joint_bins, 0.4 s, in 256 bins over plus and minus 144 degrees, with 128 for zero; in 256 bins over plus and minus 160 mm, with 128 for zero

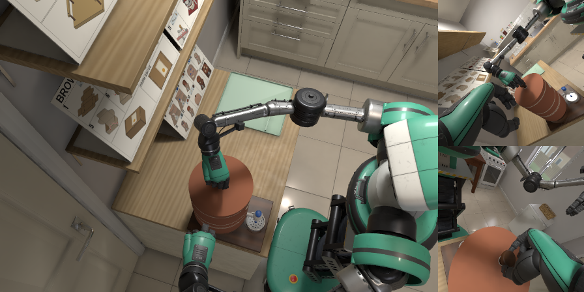R joints 91 -1 -75 38 116 -96 -81, 505 63 393, -1 -1 -100, -56 83 0, 17, tips 16 24 124, 15 69 125, 7 44 71, -10 40 63, -21 40 56. L joints 63 43 -11 76 99 -110 -59, 485 298 520, 19 -25 -95, -4 97 -26, 24, tips 15 -27 124, 23 -67 125, 6 -66 125, -10 -40 66, -22 -40 59. Torso joints 446. Base. Camera 382 484 1556, 13 -42 -90, -96 -29 0

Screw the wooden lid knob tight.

128 127 128 126 128 128 127 6 128 125 129 127 131 130 128 128 125 128 128 127 128 128 126 128 128 128 128 128 128 128 63 128 128 128 128 128 128 128 128 128 128 128 128 128 128 128 128 128 128 128
